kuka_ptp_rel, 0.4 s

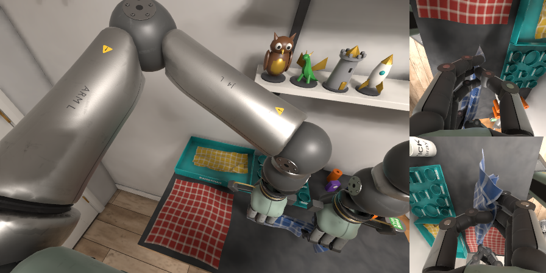R joints 118 46 -115 141 -73 1 2, 388 -198 158, 13 0 -99, -99 0 -13, 0, tips 0 12 119, 23 24 147, 0 11 142, -23 18 146. L joints 115 0 -106 116 -68 9 25, 388 -54 160, 13 1 -99, 99 -1 13, 0, tips 0 3 143, 23 1 143, 0 -12 148, -23 2 143. Torso joints 789. Base. Camera 133 24 650, 69 22 -69, 31 -95 0

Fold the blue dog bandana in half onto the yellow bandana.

R: PTP_REL {A1 0.10, A2 -0.39, A3 0.14, A4 0.07, A5 -0.10, A6 -0.11, A7 0.46}
R: SET_thumb({thumb_x 0.0, thumb_y 0.5, thumb_z 1.3})
L: PTP_REL {A1 0.18, A2 0.02, A3 0.04, A4 0.06, A5 -0.12, A6 0.00, A7 0.01}
